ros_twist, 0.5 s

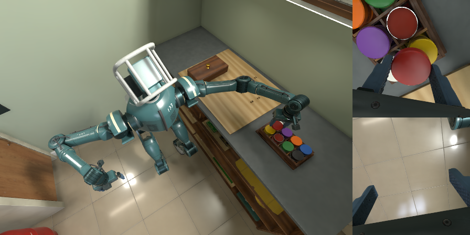R 230 -405 33, -1 -1 -100, 0 100 -1, 110. L 461 545 110, 0 -1 -100, -71 -70 0, 56. Base. Camera 575 -91 947, -48 19 -86, 50 86 -10

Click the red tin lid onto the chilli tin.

right_twist: {linear: {x: 0.000, y: 0.000, z: 0.000}, angular: {x: 0.00, y: 0.00, z: 0.00}}
right_gripper: {position: 0.110}
left_twist: {linear: {x: 0.087, y: -0.025, z: -0.022}, angular: {x: 0.00, y: 0.00, z: 0.00}}
left_gripper: {position: 0.042}
cmd_vel: {linear: {x: 0.000, y: 0.000}, angular: {z: 0.000}}
